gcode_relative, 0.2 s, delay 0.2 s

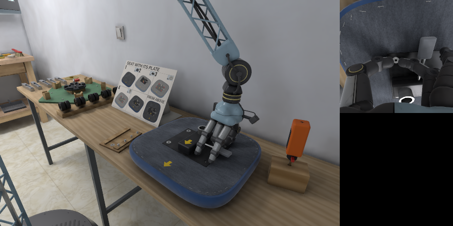R 811 -186 849, -7 -3 -100, -92 -39 7, 9, tips 0 -18 159, 30 109 168, 0 14 161, -30 111 168. Base. Camera 424 -736 1288, 28 86 -43, 95 -31 -2

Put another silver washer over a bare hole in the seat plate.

G91 G1 X0.0 Y0.0 Z0.0 A0.0 B0.0 C0.0 S13.7
M100 (thumb) 0.0 -1.7 0.0
M100 (middle) 0.0 1.5 0.1
